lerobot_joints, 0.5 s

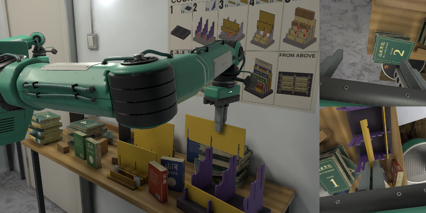R joints 110 84 -102 97 94 -98 107, 490 -578 1046, -1 2 -100, -100 6 1, 2. L joints 136 85 -120 114 -80 102 -151, 442 490 1096, 1 0 -100, 0 -100 0, 110. Torso joints 627. Base. Camera -147 -945 1283, 70 67 -24, 69 -73 -1
{"right_j1.pos": 109.7, "right_j2.pos": 83.8, "right_j3.pos": -101.9, "right_j4.pos": 97.0, "right_j5.pos": 94.2, "right_j6.pos": -97.8, "right_j7.pos": 106.5, "right_grip.pos": 2, "left_j1.pos": 135.9, "left_j2.pos": 85.0, "left_j3.pos": -120.3, "left_j4.pos": 113.7, "left_j5.pos": -80.5, "left_j6.pos": 102.1, "left_j7.pos": -151.2, "left_grip.pos": 100, "t1.pos": 627.5, "forward.pos": 0.0, "left.pos": 0.0, "turn_left.pos": 0.0}

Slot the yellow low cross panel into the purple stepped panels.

{"right_j1.pos": 101.8, "right_j2.pos": 89.0, "right_j3.pos": -104.7, "right_j4.pos": 95.6, "right_j5.pos": 90.8, "right_j6.pos": -87.3, "right_j7.pos": 101.0, "right_grip.pos": 0, "left_j1.pos": 135.9, "left_j2.pos": 85.0, "left_j3.pos": -120.3, "left_j4.pos": 113.7, "left_j5.pos": -80.5, "left_j6.pos": 102.1, "left_j7.pos": -151.2, "left_grip.pos": 100, "t1.pos": 627.5, "forward.pos": 0.1, "left.pos": -0.1, "turn_left.pos": 0.0}
